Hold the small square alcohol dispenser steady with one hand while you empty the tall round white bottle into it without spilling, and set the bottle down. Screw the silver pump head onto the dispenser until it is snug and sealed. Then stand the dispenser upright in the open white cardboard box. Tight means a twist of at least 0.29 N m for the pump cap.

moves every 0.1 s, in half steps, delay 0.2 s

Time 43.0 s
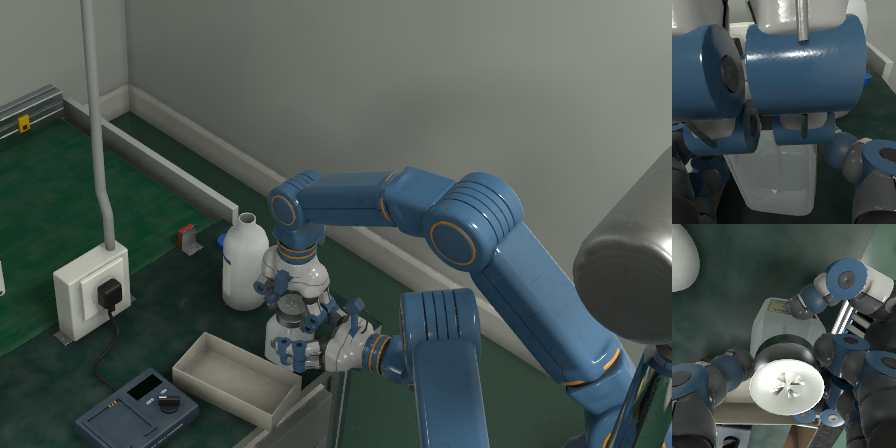C541 R508800545500600500587500450042t500467615i516530617m486534617e560712499 L513810543412514545546503589062t500531613i515440617m486454619e552738478

hold
hold
hold
hold
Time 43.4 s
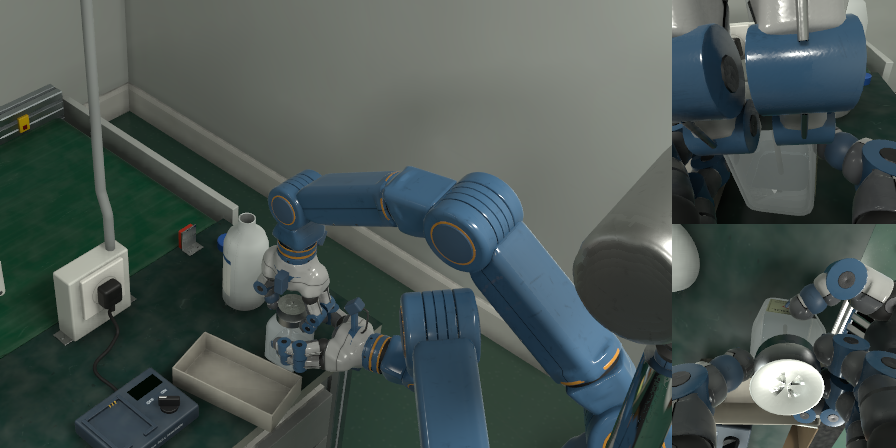C541 R508800545500600500587500450042t500467615i516530617m486534617e560712499 L513810543412514545546503589062t500531613i515440617m486454619e552738478

hold
hold
hold
hold
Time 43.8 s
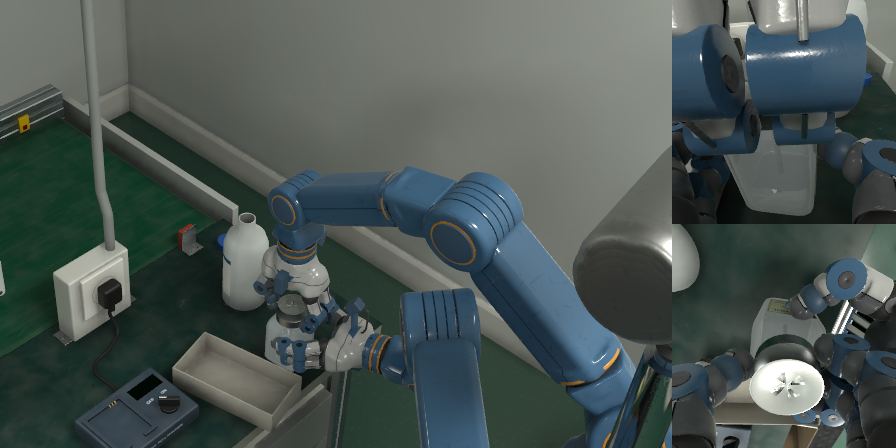C541 R508800545500600500587500450042t500467615i516530617m486534617e560712499 L513810543412514545546503589062t500531613i515440617m486454619e552738478

hold
Rt501519492m498481493
hold
hold
